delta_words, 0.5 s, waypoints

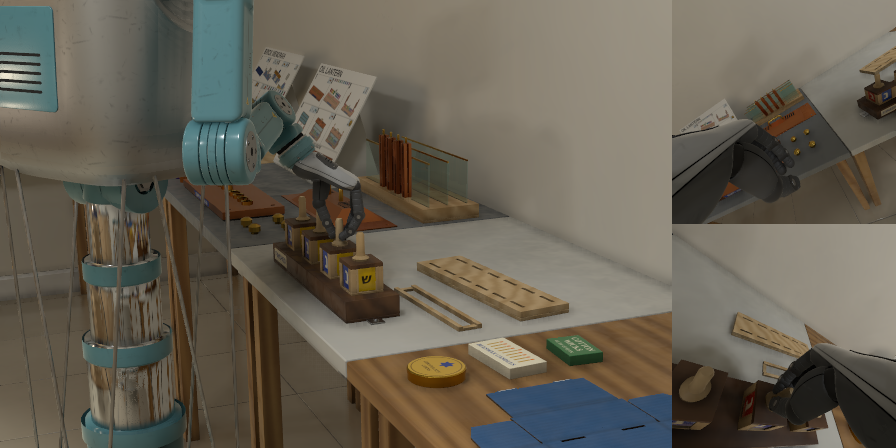R -8 445 1803, 2 100 -1, 99 -2 -15, 3, tips 16 37 124, 21 55 125, 4 55 125. L -373 336 2196, 12 99 -9, -85 5 -52, 12, tips 15 -33 124, 21 -60 126, 4 -61 125. Base. Camera 553, -1 23 97, 100 3 0

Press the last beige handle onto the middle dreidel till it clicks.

R left 1 down 12 tipaway 0 close 3t501514495i499493497m501494498 L right 0 close 1t500501500i500499500m500500500 B500500500
